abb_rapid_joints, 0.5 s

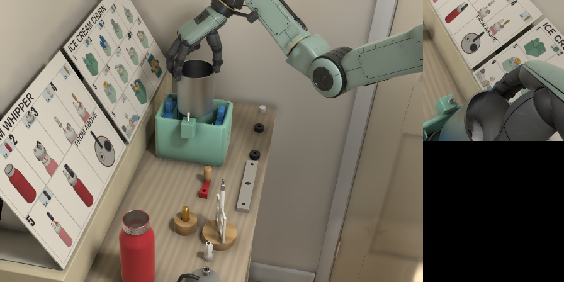R joints 25 45 72 35 -99 -58, 730 -175 267, 0 0 -100, 73 69 0, 92, tips 20 3 149, 31 114 151, 8 114 150, -14 52 67. Torso joints 787. Camera 185 1074 1068, 29 -74 -60, -92 -40 4
MoveAbsJ [25.5,44.6,71.8,34.6,-99.2,-57.7], vmax, fine, tool0;
g_MoveTo 92.2;
Set_thumb [20.0,2.8,149.5];
Set_index [31.0,114.2,151.4];
Set_middle [8.3,113.9,150.0];
Set_ring [-13.6,52.0,67.2];
Set_torso [786.5];

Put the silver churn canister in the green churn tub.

MoveAbsJ [25.5,42.3,67.5,34.2,-93.7,-61.5], vmax, fine, tool0;
g_MoveTo 77.3;
Set_thumb [21.2,33.8,148.4];
Set_index [29.7,102.9,152.9];
Set_middle [8.6,95.8,148.8];
Set_ring [-13.6,52.1,67.1];
